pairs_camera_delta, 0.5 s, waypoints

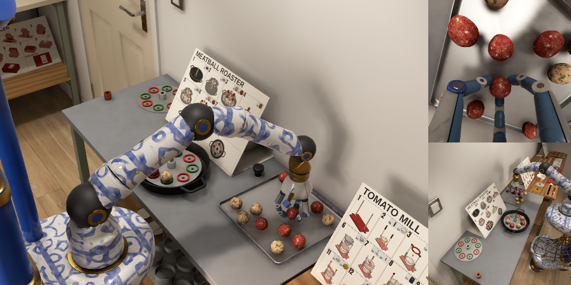R 240 215 1688, -2 79 61, -56 -52 65, 33, tips 0 -23 146, 22 13 146, -22 13 146. Base. Camera 1235, 0 -79 -61

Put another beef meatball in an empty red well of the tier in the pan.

position x=-74 y=-65 z=+31 rotation rx=+0.1 ry=-1.0 rz=-0.7 grip=-15 thumb thumb_x=+0 thumb_y=+8 thumb_z=-3 index index_x=-12 index_y=-7 index_z=-5 middle middle_x=+11 middle_y=-6 middle_z=-5
